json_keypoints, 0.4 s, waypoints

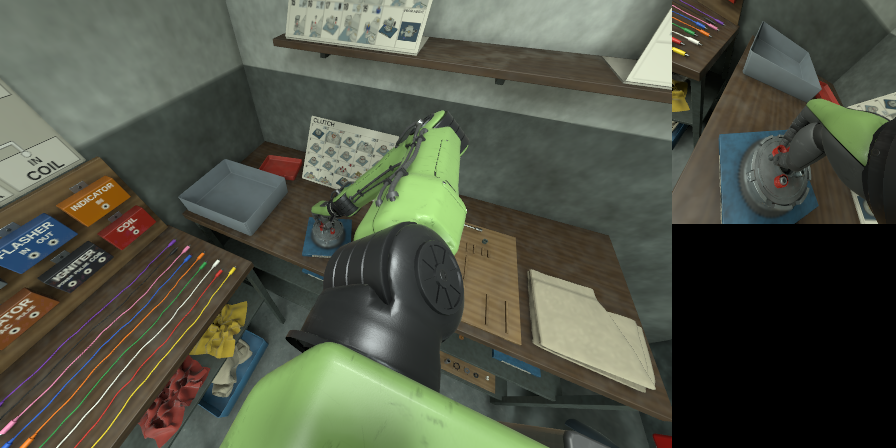R 337 -516 111, 0 0 -100, 94 -34 0, 4, tips 15 34 125, 15 61 126, 7 44 66, -10 42 59. Base. Head -66 52. Camera 80 -69 782, 25 -56 -79, -91 -41 0
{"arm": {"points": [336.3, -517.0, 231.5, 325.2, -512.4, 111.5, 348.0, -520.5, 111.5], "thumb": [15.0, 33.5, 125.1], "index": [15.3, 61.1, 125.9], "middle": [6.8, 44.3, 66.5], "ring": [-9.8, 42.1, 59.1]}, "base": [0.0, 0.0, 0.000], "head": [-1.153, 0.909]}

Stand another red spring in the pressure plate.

{"arm": {"points": [336.4, -517.7, 224.1, 327.3, -513.8, 104.1, 346.1, -520.5, 104.1], "thumb": [15.7, 41.2, 123.3], "index": [16.3, 54.4, 124.0], "middle": [6.7, 44.3, 66.3], "ring": [-9.8, 42.2, 59.1]}}
